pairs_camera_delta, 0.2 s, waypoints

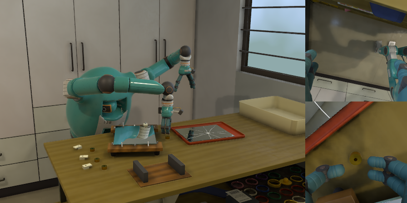R 76 162 1760, 1 97 24, -23 24 -94, 34, tips 0 -26 130, 12 25 131, -12 25 131. L 204 -88 2169, 0 96 26, -79 16 -59, 126, tips 0 75 145, 12 -74 147, -12 -74 147. Base. Camera 640, 0 -97 -26

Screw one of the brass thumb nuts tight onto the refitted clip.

R: position x=+2 y=+6 z=+2 rotation rx=+0.0 ry=+0.2 rz=+0.0 grip=-1 thumb thumb_x=+0 thumb_y=+0 thumb_z=+0 index index_x=+0 index_y=+0 index_z=+0 middle middle_x=+0 middle_y=+0 middle_z=+0 | L: position x=+0 y=+0 z=+0 rotation rx=-0.4 ry=+0.0 rz=-0.1 | base forward=+0 left=+0 turn_left=+0.0
